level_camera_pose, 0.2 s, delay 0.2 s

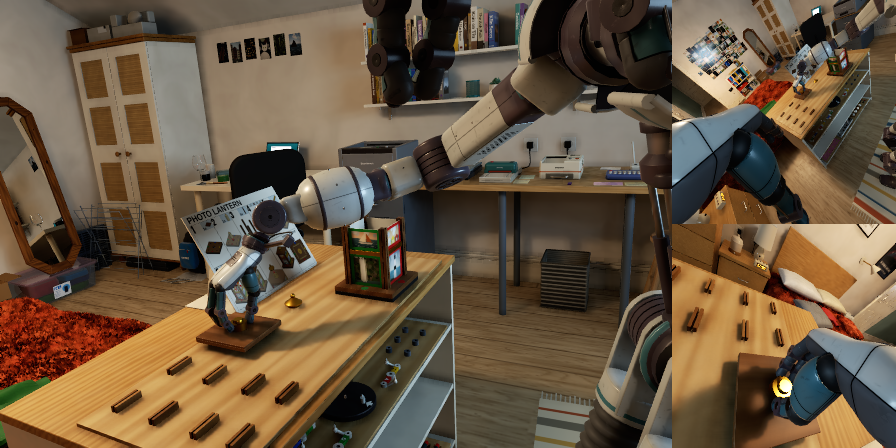R -273 507 1123, -1 100 0, -85 -1 -52, 30, tips 22 32 153, 34 84 155, 9 82 154. L 94 -4 292, 0 100 0, 59 0 -81, 119, tips 22 14 152, 30 -130 154, 6 -130 154. Base. Camera 568, -2 25 97, 100 8 0
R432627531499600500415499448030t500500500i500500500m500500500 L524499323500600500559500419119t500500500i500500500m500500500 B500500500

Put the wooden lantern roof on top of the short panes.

R432623531500600500415500448015t503532489i497483495m500484494
